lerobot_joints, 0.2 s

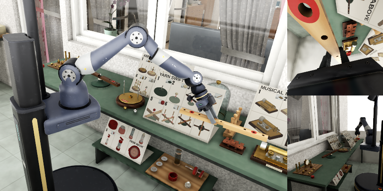R joints 42 62 57 -34 31 -127, 541 -523 911, 20 -58 -79, 94 34 -1, 29. Torso joints 518. Base. Camera -404 -1089 1529, 58 68 -44, 78 -62 6
{"j1.pos": 42.2, "j2.pos": 61.6, "j3.pos": 57.2, "j4.pos": -34.1, "j5.pos": 31.5, "j6.pos": -127.4, "grip.pos": 27, "t1.pos": 518.2, "forward.pos": 0.0, "left.pos": 0.0, "turn_left.pos": 0.0}

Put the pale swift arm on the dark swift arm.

{"j1.pos": 40.9, "j2.pos": 52.8, "j3.pos": 63.0, "j4.pos": -29.9, "j5.pos": 33.0, "j6.pos": -133.6, "grip.pos": 18, "t1.pos": 518.3, "forward.pos": 0.0, "left.pos": 0.2, "turn_left.pos": 0.0}
